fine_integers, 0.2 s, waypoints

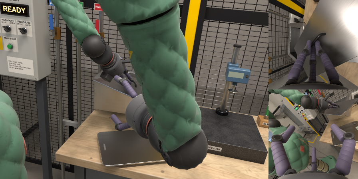R 407 -207 1243, 10 99 -7, 99 -10 -6, 102. L 610 127 1145, 71 23 -66, -4 -93 -37, 14. Camera 118 -694 1497, 50 78 -38, 85 -51 7
40661,-20717,124286,-13623,-11580,-11984,10194,61010,12673,114508,-25873,2571,-10692,1358

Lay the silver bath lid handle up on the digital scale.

40696,-20621,124265,-13632,-11599,-11993,10200,57224,4443,108508,-26115,6318,-11644,43
